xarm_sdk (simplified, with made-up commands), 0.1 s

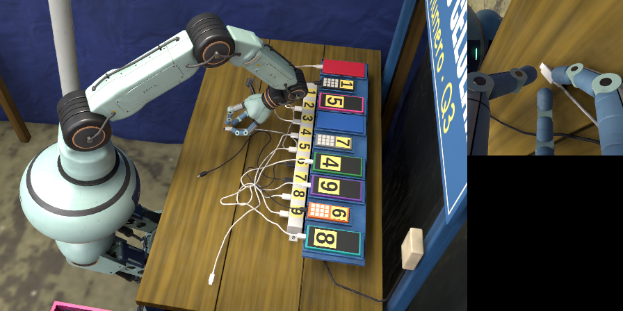R 367 158 25, -71 12 -70, 69 -12 -72, 19, tips 0 -18 145, 14 8 144, -15 9 144. Base. Camera 223 -912 1232, 8 61 -78, 99 -15 -1
arm.set_servo_cartesian([367.1, 158.0, 25.0, -134.3, 0.4, 80.1])
arm.set_gripper_position(114)
arm.move_thumb(0.0, -18.4, 144.8)
arm.move_index(14.5, 8.3, 144.4)
arm.move_middle(-15.1, 8.6, 144.1)
base.move(0.0, 0.0, 0.0)

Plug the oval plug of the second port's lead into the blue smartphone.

arm.set_servo_cartesian([362.3, 158.6, 18.4, -134.4, 0.4, 80.1])
arm.set_gripper_position(86)
arm.move_thumb(0.0, -15.8, 144.0)
arm.move_index(11.0, 6.5, 143.7)
arm.move_middle(-12.1, 6.9, 143.4)
